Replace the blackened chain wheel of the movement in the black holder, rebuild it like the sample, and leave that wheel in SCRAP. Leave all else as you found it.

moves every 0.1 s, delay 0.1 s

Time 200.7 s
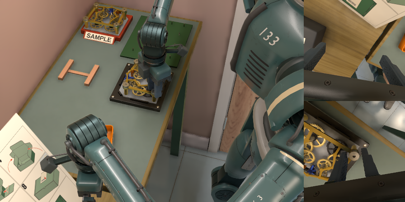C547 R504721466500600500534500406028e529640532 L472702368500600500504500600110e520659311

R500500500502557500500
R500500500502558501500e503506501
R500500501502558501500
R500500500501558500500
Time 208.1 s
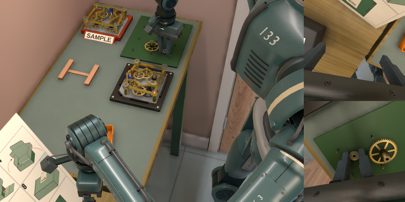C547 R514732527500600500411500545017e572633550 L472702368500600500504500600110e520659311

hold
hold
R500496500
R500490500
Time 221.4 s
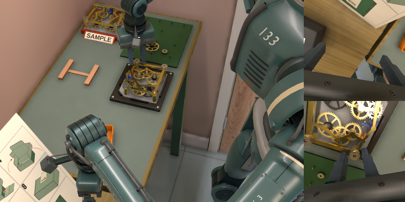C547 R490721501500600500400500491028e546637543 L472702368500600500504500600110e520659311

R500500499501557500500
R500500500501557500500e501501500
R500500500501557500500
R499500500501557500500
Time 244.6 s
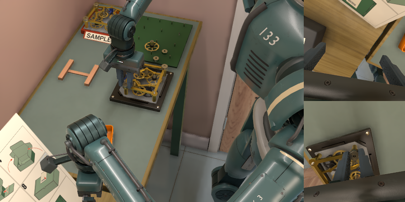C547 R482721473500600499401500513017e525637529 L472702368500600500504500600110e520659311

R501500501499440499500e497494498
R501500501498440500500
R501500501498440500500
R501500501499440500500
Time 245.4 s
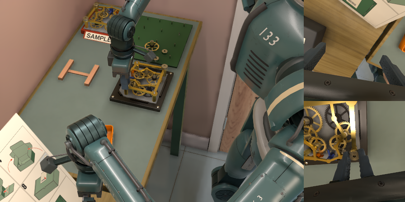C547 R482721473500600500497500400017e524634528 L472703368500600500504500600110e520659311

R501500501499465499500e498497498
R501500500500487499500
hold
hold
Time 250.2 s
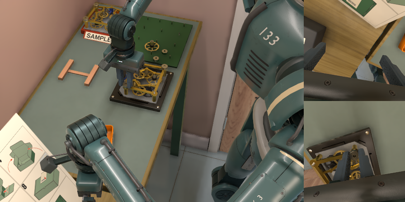C547 R482720473500600500401500515017e525637529 L472702368500600500504500600110e520659311

R501500501498440499500e498495499
R501500501498440499500
R501500501499440500500
R501500501499440500500e498494499
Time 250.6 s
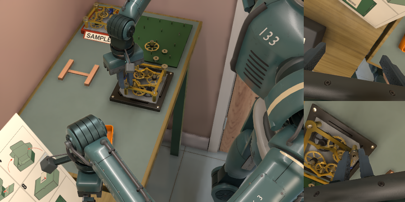C547 R482720473500600500419500441017e524636529 L472703368500600500504500600110e520659311

R501501501498440500500
R501501501498440500500
R501500501498440500500e499497499
R501500501498439500500
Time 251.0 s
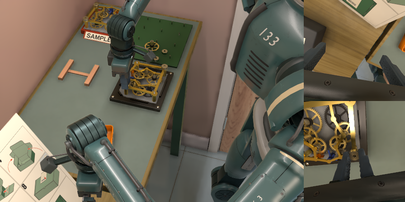C547 R482720473500600500506500400017e523634528 L472702368500600500504500600110e520659311

R501501500498444500500
R501501500499465499500
R501501500500487499500
hold
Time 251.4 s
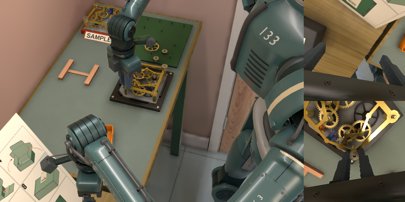C547 R482720473500600501565501424017e523634528 L472702368500600500504500600110e520659311

hold
R501501500500500499511
hold
hold
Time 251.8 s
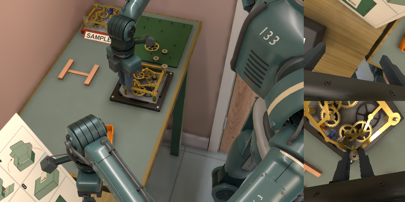C547 R482721474500600501566500425027e523634528 L472702368500600500504500600110e520659311

R499499500
R499499500500513500500e500498500
R500499500501536501500
R500500500501552500500
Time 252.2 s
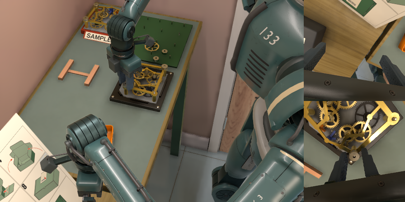C547 R482720474500600500554500416028e523634528 L472702368500600500504500600110e520658311

R500501500501557500500e501503501
R500500500502558500500
R500499500502557500500
R500500500501557500500e502501502
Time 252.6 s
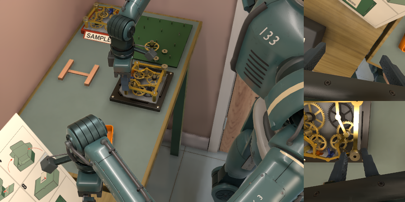C547 R482720473500600500473500404028e524635529 L472703368500600500504500600110e520659311

R500500500501558500500
R500500500502558500500
R500500500502558500500
R500500500502558500500
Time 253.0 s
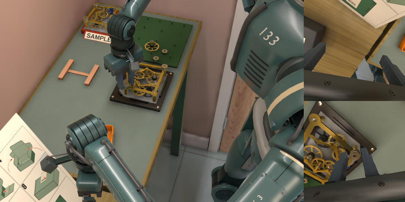C547 R482720473500600500410500457028e525637529 L472702368500600500504500600110e520659311

R499500500501557500500e501501501
R500500500501557500500
R500500500501558500500
R500500500502558500500
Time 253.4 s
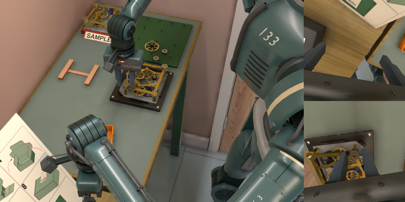C547 R482720473500600499408500540028e526638530 L472702368500600500504500600110e520659311

R500500500502558500500
R499500500501557500500e501502500
R500500500501558500500
R500500500501558500500
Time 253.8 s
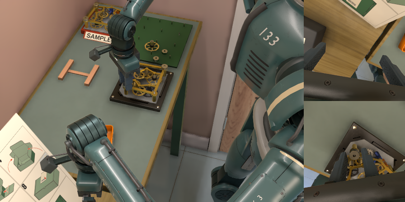C547 R482720474500600500470500595028e526640530 L472702368500600500504500600110e520658311

R500500500501558500500
R500500500501557500500e501504500
R500500500502557500500
R500500500501545500471
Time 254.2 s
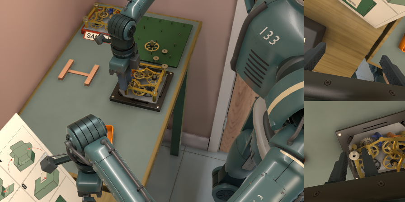C547 R482720474499600500552500585028e527642530 L472703368500600500504500600110e520659311

R500500500500523500500
hold
hold
hold
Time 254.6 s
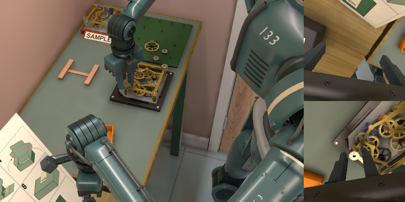C547 R482720474500600500576500565028e527643530 L472702368500600500504500600110e520659311

hold
hold
hold
R500500500500487500500
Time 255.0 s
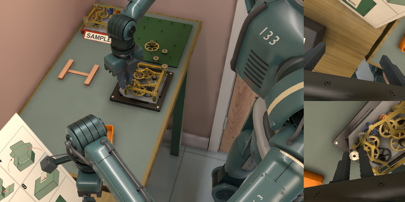C547 R482720473499600500576501565017e527643530 L472702368500600500504500600110e520659311

R500500500500464500500e498494500
R500500500499448500500
R501500500498443500500
R501500500498442500500e499495500
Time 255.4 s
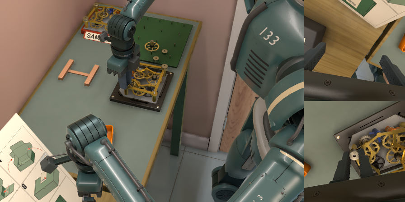C547 R482720473499600500530500595017e527641530 L472702368500600500504500600110e520659311

R501500500498442500500
R501500500499442500500
R501500500499443499500e498494500
R501500500498443499500
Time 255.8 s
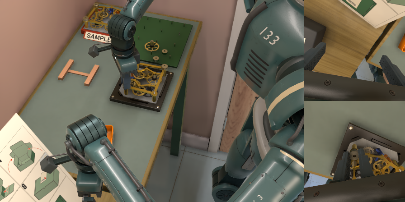C547 R482720473499600500457500590017e526640530 L472702368500600500504500600110e520658311

R501500500498442499500
R501500500498442499500e499495500
R501500501498442499500
R501500501498442499500
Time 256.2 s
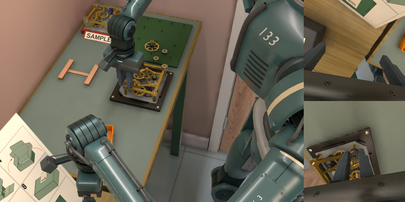C547 R482720473500600500404500527017e525638529 L472702368500600500504500600110e520659311

R501500501499442500500e498494499
R501500501499443500500
R501500501499443500500
R501500501498442500500
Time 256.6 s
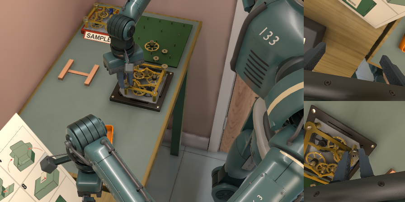C547 R482720473500600500423500436017e524636529 L472702368500600500504500600110e520659311

R501501501498442500500e498497498
R501501501498442500500
R501500501499442500500
R501500501499442500500e498497498
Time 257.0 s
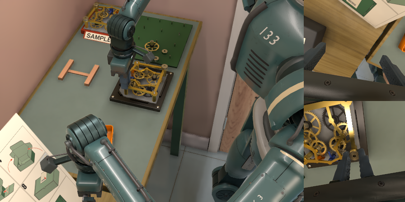C547 R482720473500600500498500400017e524634528 L472702368500600500504500600110e520659311

R501500501498442499500
R501499500498455499500
R501497500499478500500
R501496500500494500500
